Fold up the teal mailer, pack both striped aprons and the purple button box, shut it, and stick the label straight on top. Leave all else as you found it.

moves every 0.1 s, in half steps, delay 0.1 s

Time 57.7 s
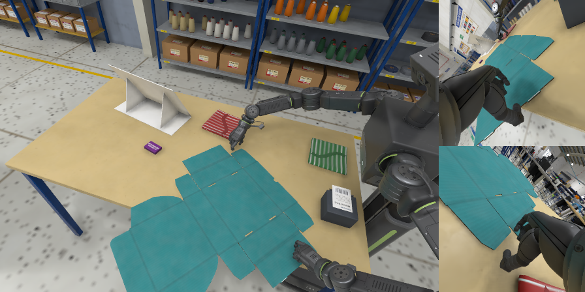C547 R540726460494600494435492425028t513511590i513568591m505537563r492534556l482533550e626664487 L589725324491598517545519413028t513489590i513432591m505464563r492466556l482467550e646635267

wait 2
R499510496 L505508503502504500500
R495520493 L509518506502510500500
R494526490500498500500 L509522506503512503500
R496524489 L507520508502512502500
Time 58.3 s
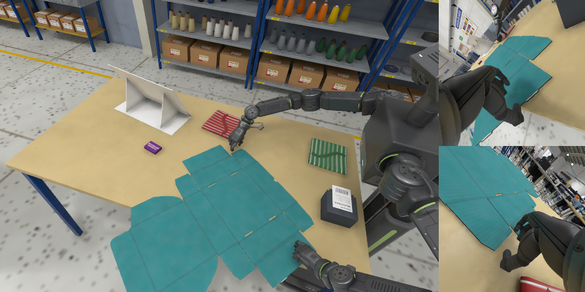C547 R539728459494600494435492425028t513511590i513568591m505537563r492534556l482533550e625665485 L590727324492598518542520411028t513489590i513432591m505464563r492466556l482467550e646637267

R500514490 L502512509
R506506489 L499504512
R511500486 L497500516
R514500483 L494498519
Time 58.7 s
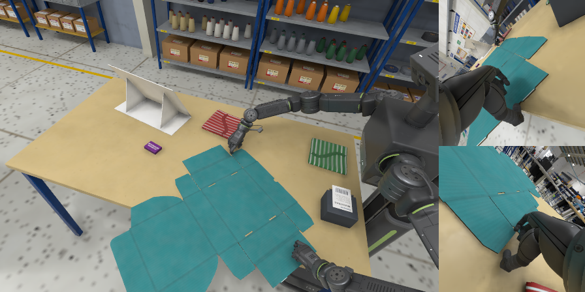C547 R539730457495600494435492424028t513511590i513568591m505537563r492534556l482533550e625666484 L590729326492598519539521410028t513489590i513432591m505464563r492466556l482467550e644639267

R511498486 L495498515
Rt502500500
L498500508
R505500495498500500500t507501500 L499500506502500500500
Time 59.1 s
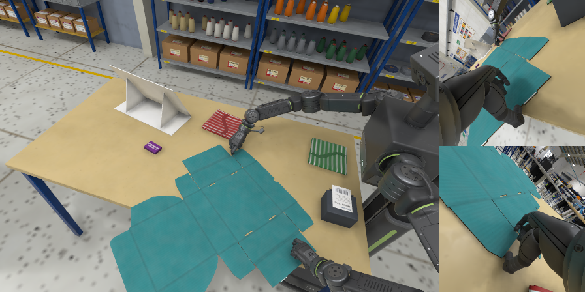C547 R540730456494600494436492424029t508510591i513568591m505537563r492534556l482533550e626666485 L589729327492598519539520410031t513492591i513432591m505464563r492466556l482467550e642639267

Lt499496499
Rt509501499 Lt499495499
R503500495t509502499
Rt510502499 Lt499494498
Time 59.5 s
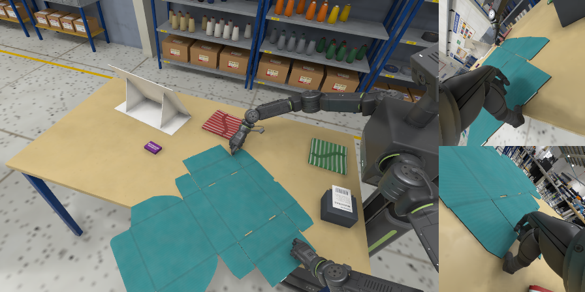C547 R540730456494600493436491424029t508510591i513568591m505537563r492534556l482533550e626666485 L589729327492598519539521410031t513491591i513432591m505464563r492466556l482467550e643639267

R501498494t510502499 L501500504
R501496496t511502498 Lt499494498
Rt511502498 L501498504t499494498
R505494495t511503498 L499496504
R527496490500504500500t511502498 L491496494500504500500
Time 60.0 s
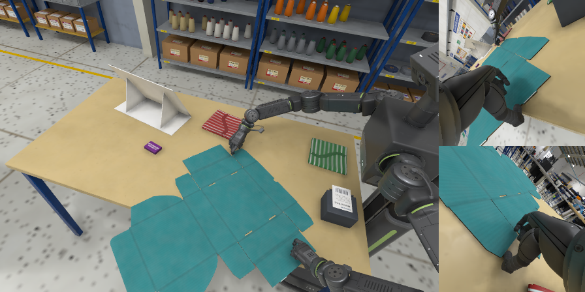C547 R540729457494600494436491424029t510511591i513568591m505537563r492534556l482533550e626666485 L589729327492598519539521410030t513490591i513432591m505464563r492466556l482467550e643639267

R552496487500508500500t511502498 L482496482500506500500t499494497
R576498482500510500500e560486571 L474496472500508500500
R588500481498512500500e564482572 L469498466502510502500
R593500478498512500500e563476567 L469498466502510502500t499494497
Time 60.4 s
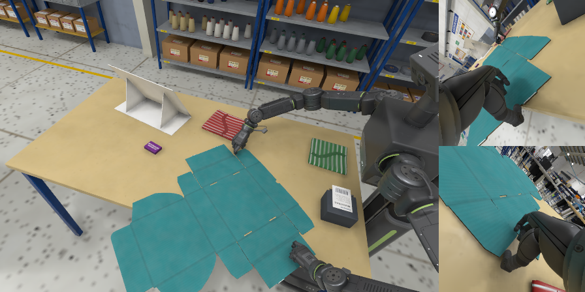C547 R547729455494600494434492426027t516512590i513568591m505537563r492534556l482533550e633665494 L586728323493598519536521409027t513487590i513432591m505464563r492466556l482467550e642640267

R591500485498512500500t497499500e562476561 L469500462500510500500t500502500e479506503
R592500483498512500500t493498501e560476552 L471498465500508500500t501504502e478502499
R592498483498510500500t493498501e558480546 L470498467500508500500t501505502
R592498483498510500500e556482541 L472498471
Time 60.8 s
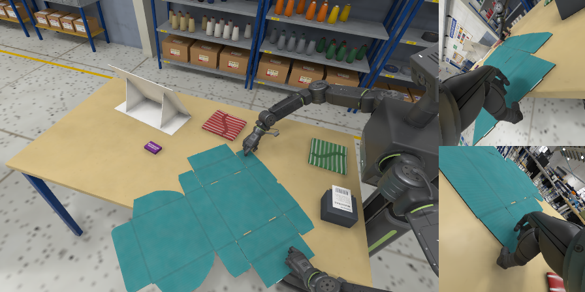C547 R560729453493600495429492430028t516512590i513568591m505537563r492534556l482533550e642661503 L581729318494598520532521408026t513487590i513432591m505464563r492466556l482467550e639641267

R592498481498508500500 L471498475500506500500
R592498481498508500500 L470498479500506500500
R591500479498508500500 L469498481498506502500
R591500479498508500500 L469498485498506502500
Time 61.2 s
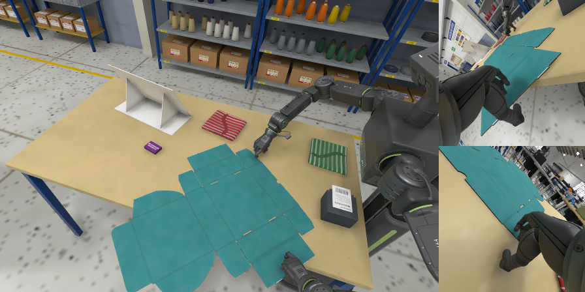C547 R574729450493600495425491434028t513511591i513568591m505537563r492534556l482533550e652660508 L577728314494598521528521407029t513489591i513432591m505464563r492466556l482467550e636642268

R589500479498508500500 L468498487500506502500
R589498477498508498500 L467498491
R588500474 L467498491500504500500
R586498472500506500500 L465498492
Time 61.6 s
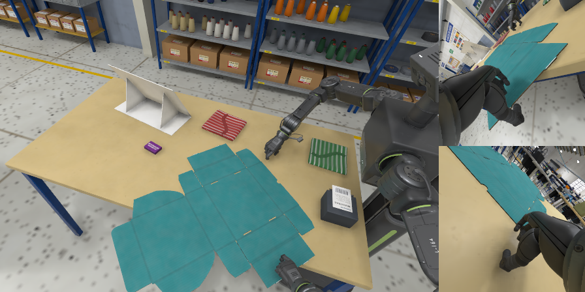C547 R589729446493600495422491438028t513511591i513568591m505537563r492534556l482533550e662662511 L571728311494598521525521406029t513489591i513432591m505464563r492466556l482467550e631643268

R586500472500504500500 L466498495
R586500474 L467498501
R585500476 L468500505500496500500
R586500480500496500500 L472498514500492500500
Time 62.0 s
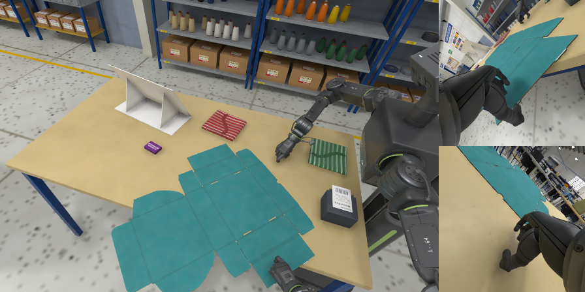C547 R600729443493600495421491439028t513511591i513568591m505537563r492534556l482533550e671665512 L566728311495598521525521405029t513489591i513432591m505464563r492466556l482467550e626643269

R584500484500492500500 L478498518500488500500
R563500491 L486498517500488502500
R538498496498494500500
hold
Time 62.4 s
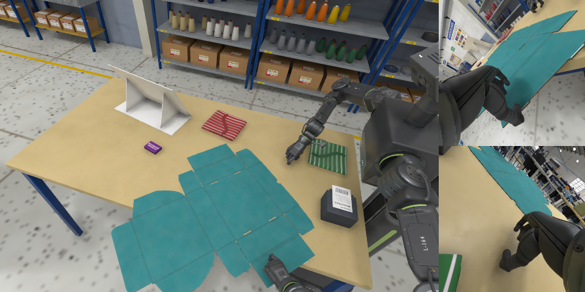C547 R612729440492600495423491437028t513511591i513568591m505537563r492534556l482533550e678664513 L562728313494598520530521407029t513489591i513432591m505464563r492466556l482467550e624643269

R506500499
L502498500500500500500
L502498500
hold
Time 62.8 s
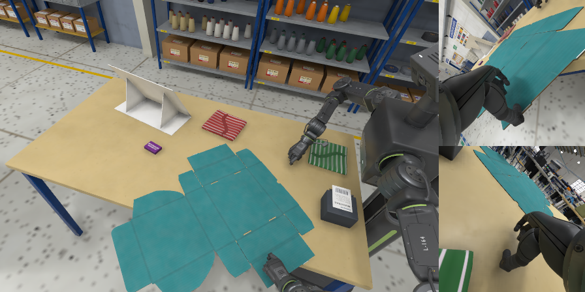C547 R613729440493600494424491436028t513511591i513568591m505537563r492534556l482533550e678664513 L562728313493598520531521407029t513489591i513432591m505464563r492466556l482467550e624643269

hold
R499458504 L503460505
R492422510e497452516 L504426511498500500500
R470410532500498500500e492438519 L509414535496498499500
R449424556 L516428559496496499500
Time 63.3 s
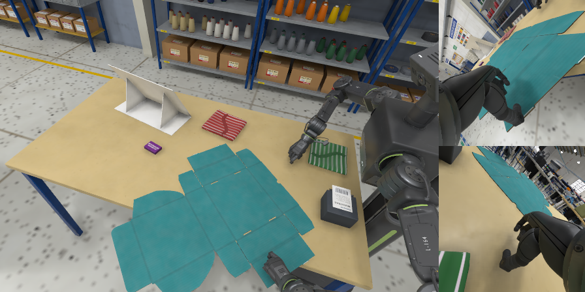C547 R612723441493600494424491436028t513511591i513568591m505537563r492534556l482533550e678659515 L562722314493598520531521407029t513489591i513432591m505464563r492466556l482467550e628641268

R425448578500496500500 L520448584496494499500
R408462592500496500500 L521462601494492499500
R400470599500496500500 L525470610495492497500
R396472602500496500500 L524474612495492497500
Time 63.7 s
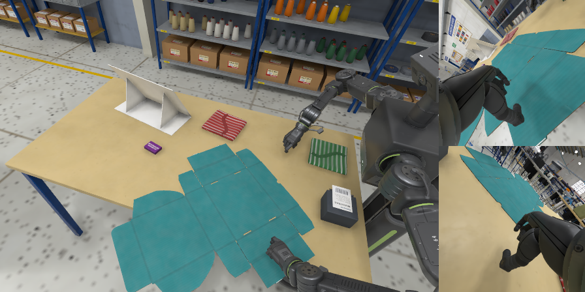C547 R601715452494600494425491434028t513511591i513568591m505537563r492534556l482533550e674652516 L564714326494598516534517408029t513489591i513432591m505464563r492466556l482467550e628637268

R397472602500496500500 L526476614497492497500
R397472602500496502500 L528476615497492497500
R397474602500494502500 L527474617497492497500
R397474604 L527474617496492499500
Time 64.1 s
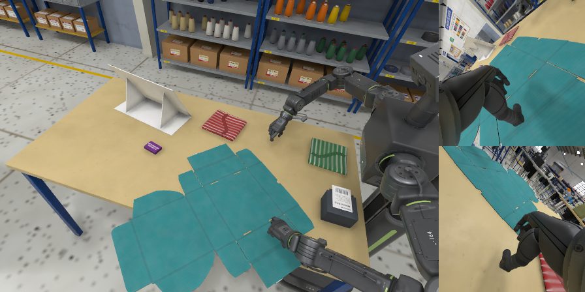C547 R584711468494600494427492433028t513511591i513568591m505537563r492534556l482533550e667650516 L568711343495599513538514409029t513489591i513432591m505464563r492466556l482467550e620634270

R397476602500494502500 L525474616496492499500
R397476602e417504476 L525474616496490499500
R397476602502496502500 L524474614496490499500
R401476597502496502500 L521474607496488499500
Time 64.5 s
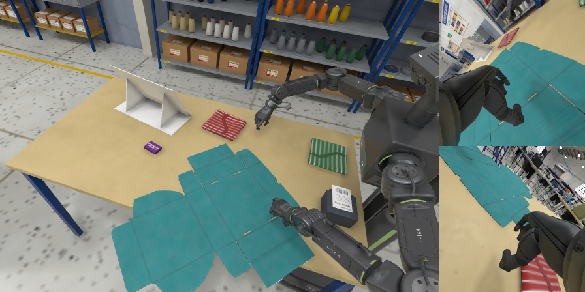C547 R568707484494600493429491431028t513511591i513568591m505537563r492534556l482533550e656651512 L572708361496599509542510410029t513489591i513432591m505464563r492466556l482467550e609638274

R429482570 L515480579
R461490538
L506492520
hold
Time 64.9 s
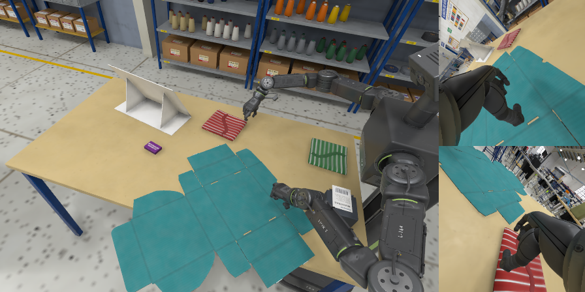C547 R557705495494600493430490429028t513511591i513568591m505537563r492534556l482533550e647652508 L574705373496600508546508411029t513489591i513432591m505464563r492466556l482467550e601642279

hold
hold
hold
R502500500
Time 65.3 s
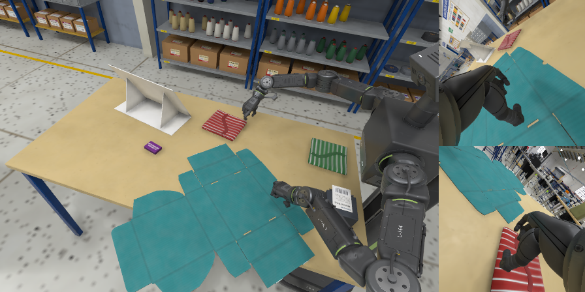C547 R556705495493600494430491429028t513511591i513568591m505537563r492534556l482533550e647652508 L574705374496600508546509412029t513489591i513432591m505464563r492466556l482467550e601642279

R502500500 L502500498
L502502498
hold
hold
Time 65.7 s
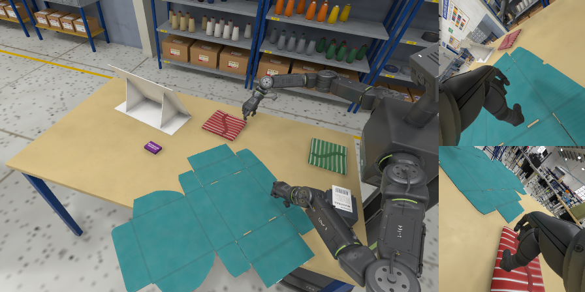C547 R556705495493600494430491429028t513511591i513568591m505537563r492534556l482533550e646652508 L574705374496600508546509412029t513489591i513432591m505464563r492466556l482467550e601642279

hold
hold
B499499504
B496496517
L502498498 B492492534
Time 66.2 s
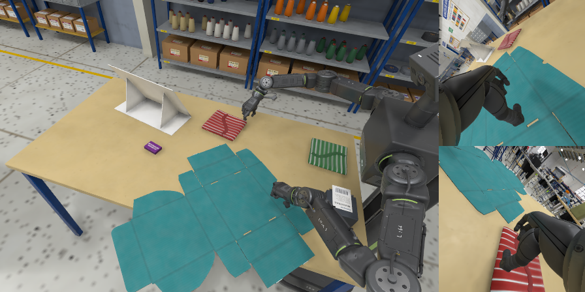C547 R555705493494600494431491428028t513511591i513568591m505537563r492534556l482533550e645652508 L575705372496600508547509412029t513489591i513432591m505464563r492466556l482467550e603642278

B489488551
B487484562
B485483568
B485483567
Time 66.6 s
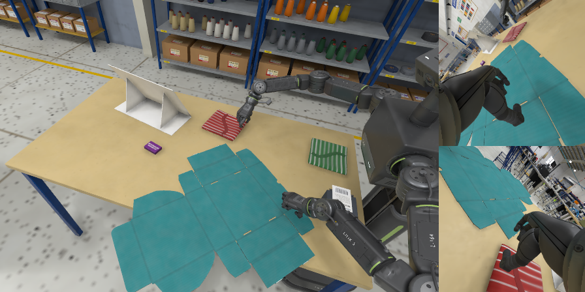C547 R546705475495600493444491418028t513511591i513568591m505537563r492534556l482533550e632652504 L586705359495600507561509421029t513489591i513432591m505464563r492466556l482467550e629642271

B487485561
B490488549
B493492533
B496496515
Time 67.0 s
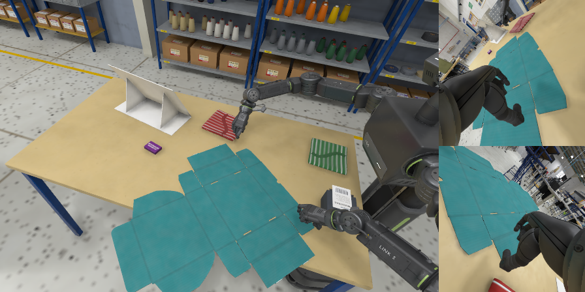C547 R541705458496600492457491410028t513511591i513568591m505537563r492534556l482533550e622652499 L597705349494600506572509431029t513489591i513432591m505464563r492466556l482467550e652642268

hold
hold
hold
hold
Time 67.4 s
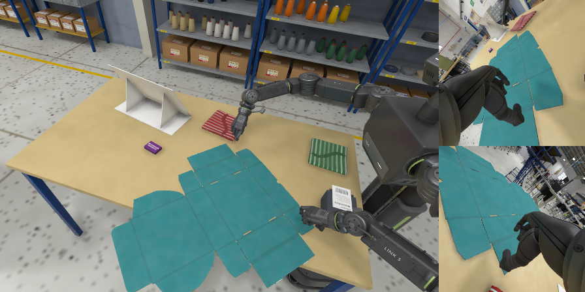C547 R541705458496600492457491410028t513511591i513568591m505537563r492534556l482533550e621652499 L597705349494600506572509431029t513489591i513432591m505464563r492466556l482467550e654642268

R504498501
hold
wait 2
R502532498 L502532498
R501564496 L503564497
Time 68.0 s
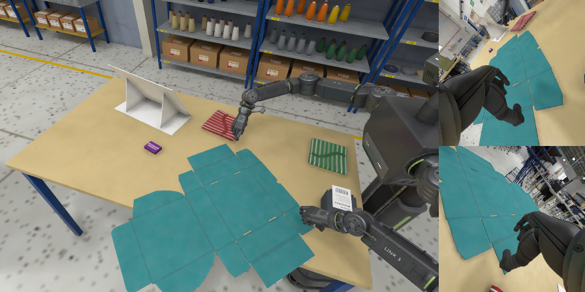C547 R541705458496600492457491410028t513511591i513568591m505537563r492534556l482533550e622652499 L597706349494600506572509431029t513489591i513432591m505464563r492466556l482467550e653642268

R502590492 L502590498
R502594492 L502594500
R504588493 L502588502
R506574491 L503576505
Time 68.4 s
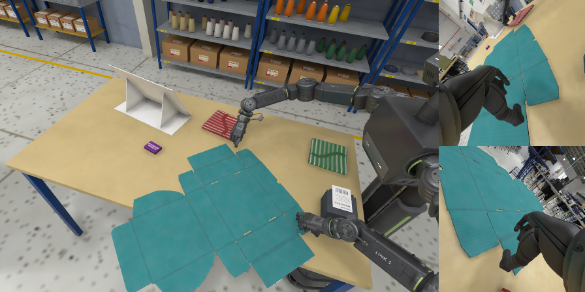C547 R541719457496600492457491410028t513511591i513568591m505537563r492534556l482533550e620659495 L597719348494600506572509432029t513489591i513432591m505464563r492466556l482467550e650647270

R506550493 L503552505
hold
hold
R504504501
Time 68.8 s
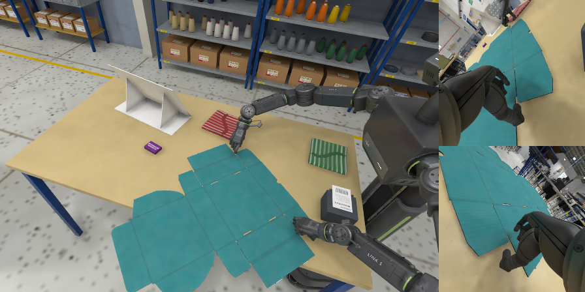C547 R541726456496600492457491410028t513511591i513568591m505537563r492534556l482533550e620663493 L597726349494600506572509431029t513489591i513432591m505464563r492466556l482467550e648650271

hold
hold
R502510498 L500512502
R503520497 L499522504
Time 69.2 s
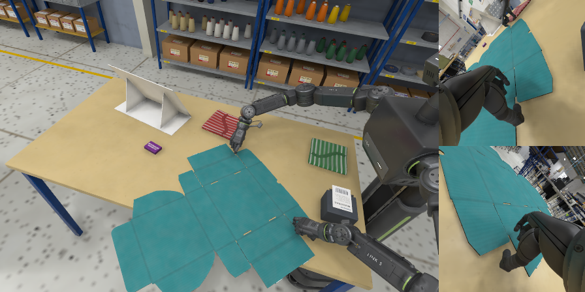C547 R541726456496600492457491410028t513511591i513568591m505537563r492534556l482533550e620663493 L597726349494600506572509431029t513489591i513432591m505464563r492466556l482467550e647650271

R503524495 L499526504
R503522495 L499522504
R506514493 L498512508
R508506490e496496499 L495506511
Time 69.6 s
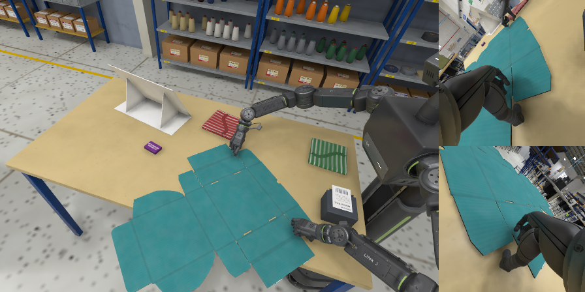C547 R541730455496600492457491410028t513511591i513568591m505537563r492534556l482533550e620665492 L596730350494600506572509431029t513489591i513432591m505464563r492466556l482467550e646653272

R509500486e498494502 L495502515
R512500484 L492500519t499500500
R509500486
L496500509
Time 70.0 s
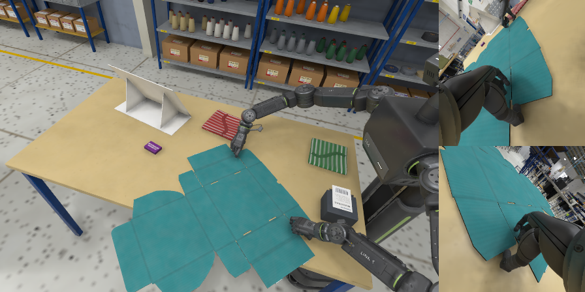C547 R543730453496600492457491410029t511511591i513568591m505537563r492534556l482533550e620664493 L595730352494600506572509431030t512491591i513432591m505464563r492466556l482467550e644654273

Rt501500500 Lt500498499
hold
Lt501497499
Rt504501499 Lt502497499
Lt502496499
R503498497t506501499 L499498504
R503496497t506501499 L499496504t502496499
R503494497t507501499 L499494504
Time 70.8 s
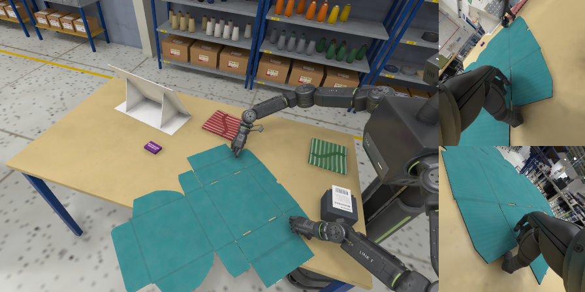C547 R543730453496600492457491410029t510510591i513568591m505537563r492534556l482533550e620664493 L595730352494600506572508431030t512490591i513432591m505464563r492466556l482467550e644654273

R507492495 L500494502t502496499
R527494490500502500500t507502499 L499494487t503496498
R553496483500506500500t507502499 L498496471
R576498480500508498500 L495496456t503495498
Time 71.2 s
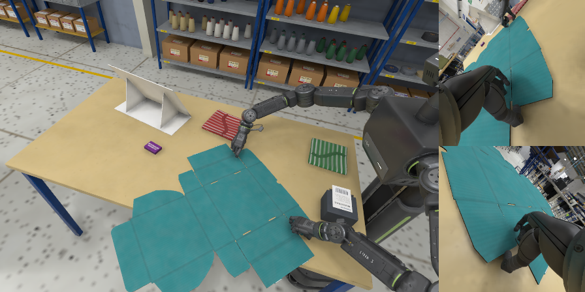C547 R545729453496600493456491410028t511511591i513568591m505537563r492534556l482533550e622663496 L595730350494600506572508431029t512490591i513432591m505464563r492466556l482467550e645653272

R590498475498510498500t508501499 L494496452t503495497
R593498476498510500500 L494496452
R596500474498512500500t508501499e548476552 L492498455500502500500
R596500474498512500500t509502499e547472547 L491498459
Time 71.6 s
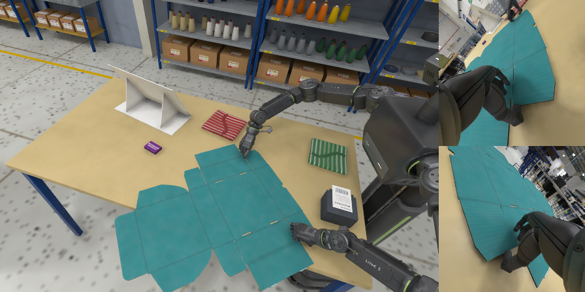C547 R556729451495600493452492412029t511511591i513568591m505537563r492534556l482533550e631660505 L594730343494600506572508431028t512489591i513432591m505464563r492466556l482467550e649649270

R595500476498512498500 L488496462
R595498476498510498500 L487496466
R595498476498510498500t508502498 L486496470t504497497
R594498474498510500500 L484496472t505497497
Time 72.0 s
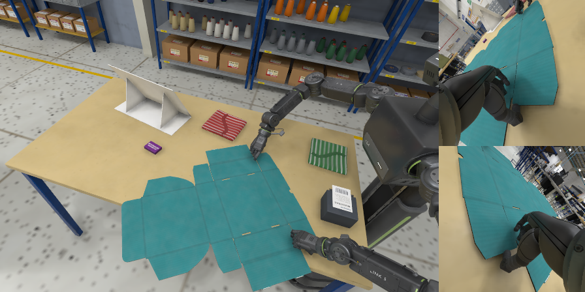C547 R570729448495600494448492415029t512510591i513568591m505537563r492534556l482533550e638656512 L593730336494600506571508430028t511488591i513432591m505464563r492466556l482467550e651646269

R594498472498510500500 L483496474502498502500
R593498469496510499500 L481496475502496502500t506497497
R591498469498508500500t508503498 L480496477
R589498467498508500500 L480496477500494500500t507498497
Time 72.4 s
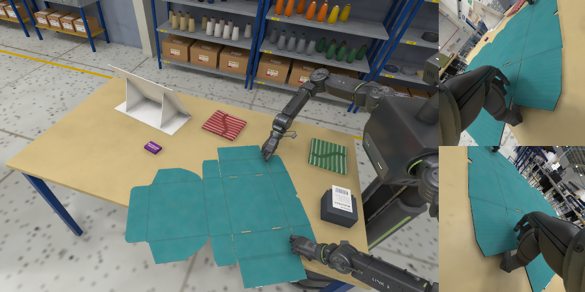C547 R584729445495600494444492418029t513510591i513568591m505537563r492534556l482533550e645655516 L590730331494600506572509431028t511488590i513432591m505464563r492466556l482467550e652645269

R582498471500508500500 L479498473t503501499
R562498479t500500499 L486498479500494500500t497504501
R538498488t499499499
Rt498498499 Lt497503501
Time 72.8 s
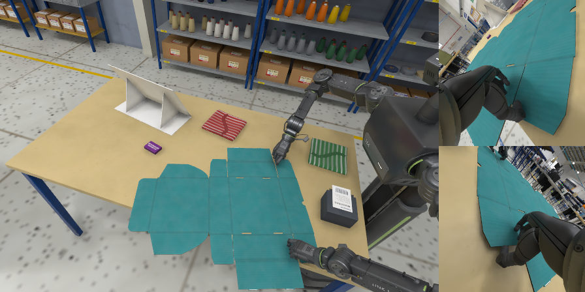C547 R595729441494600493441491420026t520514589i513568591m505537563r492534556l482533550e651657518 L587730328494600506573509433026t515487590i513432591m505464563r492466556l482467550e652645269

Rt497497500
Rt496497500
Rt495498500
R502498500t496499500 L502496500
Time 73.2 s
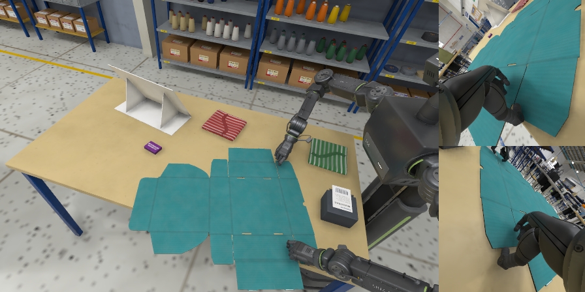C547 R596729440495600493441491420027t516512590i513568591m505537563r492534556l482533550e651657518 L587729327493600506574509433028t513489591i513432591m505464563r492466556l482467550e652645269

R502488500 L502488498498502500500
R502478500500498500500t499499500 L505478497498506500500
R502478500500490500500 L516478493498518500500
R500486502500484500500 L525486487500532500500
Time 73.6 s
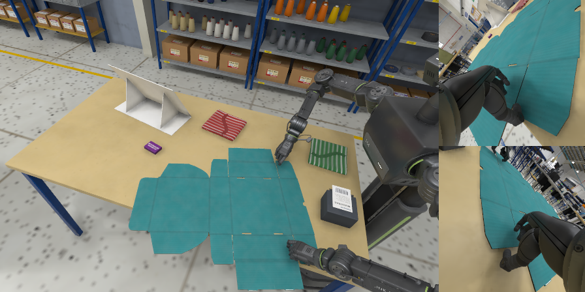C547 R597727440495600493441491420028t513511590i513568591m505537563r492534556l482533550e651656518 L587728327494600506573508432028t513489591i513432591m505464563r492466556l482467550e653644268

R498494502500478500500 L532494485500542500500
R496498501500476500500 L534498483502546500500
R498500502500476500500e478480497 L534498483502548500500
R497502503500476500500 L534500483502548500500
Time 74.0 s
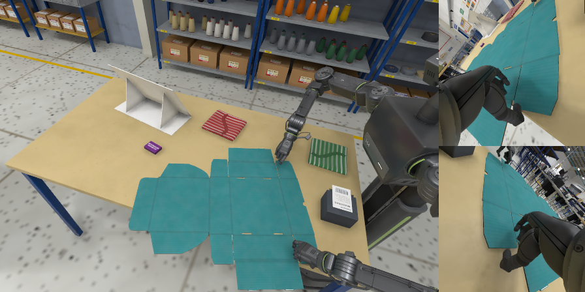C547 R596727441496600493451492413028t513511590i513568591m505537563r492534556l482533550e649653518 L592727324495600506555508417028t513489591i513432591m505464563r492466556l482467550e656642268

R498508500500482500500 L527506490502540500500
R498516498500486500500 L520514494502528500500
R501520494 L512518503502516500500
R501520494 L507520506
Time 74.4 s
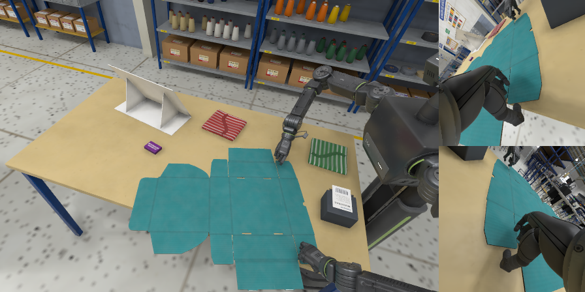C547 R596728440496600492459492409028t513511590i513568591m505537563r492534556l482533550e646653517 L596729323496600508539509408028t513489591i513432591m505464563r492466556l482467550e656643268

R502514492 L504514509500504500500
R503508488 L504508511
R502502484 L502502517
R500498480 L502500521
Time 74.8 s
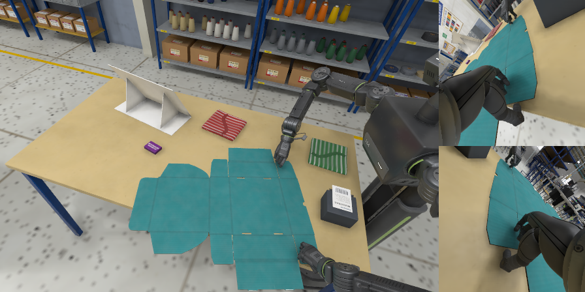C547 R596730439497600492460492409028t513511590i513568591m505537563r492534556l482533550e645654516 L596730324497600508538509408028t513489591i513432591m505464563r492466556l482467550e654644268

R502498484
L502500511
R501500494498500500500 L502500509
hold
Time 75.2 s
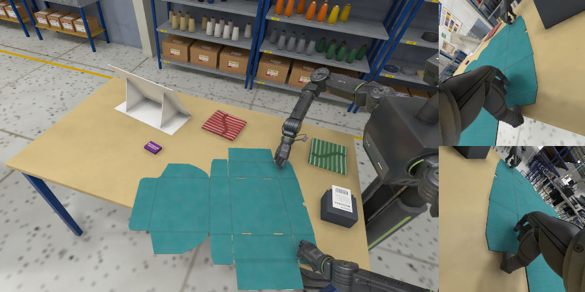C547 R596730437496600493460492409031t511509591i513568591m505537563r492534556l482533550e644655515 L596730326497600508538508408030t512491591i513432591m505464563r492466556l482467550e654644268

R501500496t502503499 Lt501497499
Rt503503499 Lt502496499
R503500497t503504499
R518500502500504500500 L499500512502504500500
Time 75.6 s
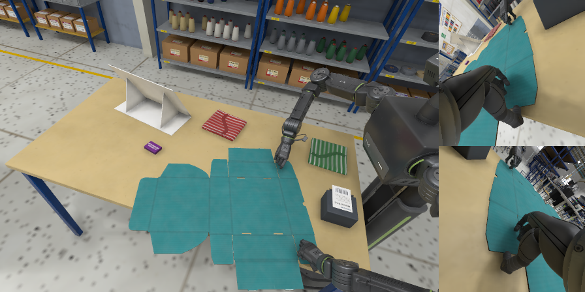C547 R596730437497600492460492409031t511509591i513568591m505537563r492534556l482533550e644654515 L596730326497600508537508408031t512491591i513432591m505464563r492466556l482467550e654644268

R537500508500508500500t503504499 L500500520502508500500t503495499
R551500518498510500500 L503500531502512500500t503495498e476502505
R556500527498510500500t505504498 L507502541500512500500t503494498
R554500534498510500500 L512502550500510500500
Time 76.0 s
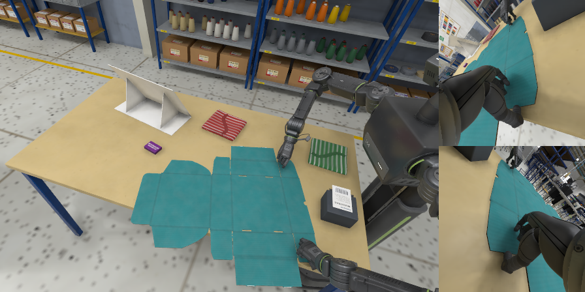C547 R601730440496600493456492410030t510510591i513568591m505537563r492534556l482533550e650654518 L596730328497600508533509406030t512491591i513432591m505464563r492466556l482467550e651644269

R547500537t506505498 L513500552500508500500
R535500528t506505498 L511500543t504494497
hold
Rt506505497
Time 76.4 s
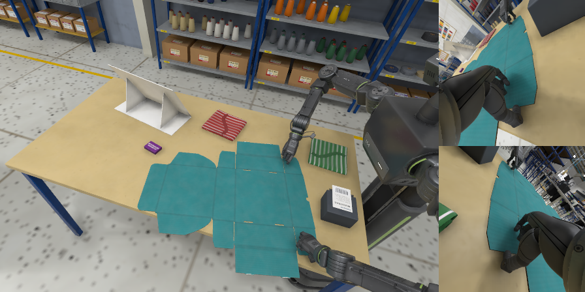C547 R607730446496600493454492412029t512510591i513568591m505537563r492534556l482533550e657651521 L597730334497600508529508405030t511490591i513432591m505464563r492466556l482467550e649645270

Lt505494497
Rt506505497
Lt505493496
hold
R506500501t506505497 L508500518t505493496
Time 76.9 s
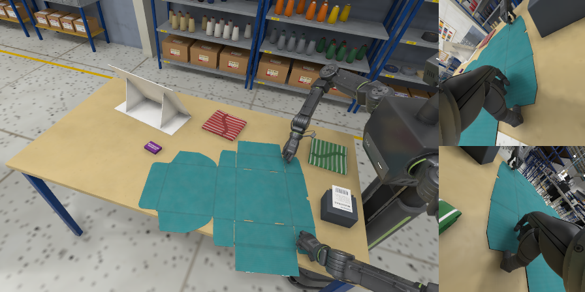C547 R607730446496600493454492411029t512511591i513568591m505537563r492534556l482533550e657651521 L597730334497600508529508405029t512490591i513432591m505464563r492466556l482467550e649645270

R511500517 L513500534
R518500531 L520500547t506493495
R520500541t506505496 L522500558
R521500544498500502500 L523500561
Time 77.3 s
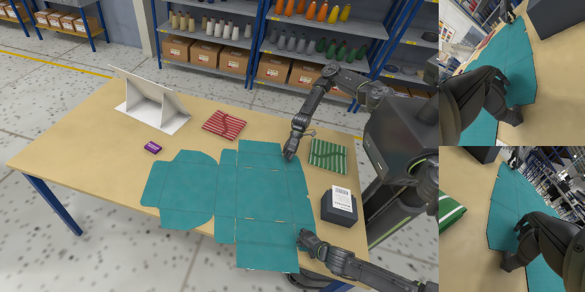C547 R609730450496600493454492411029t512511591i513568591m505537563r492534556l482533550e661649522 L599730338497600507529508405029t512489591i513432591m505464563r492466556l482467550e647645270

R521500546 L525500563
R518500537t506505496 L520500556
R514500521 L516500540t505494495
hold
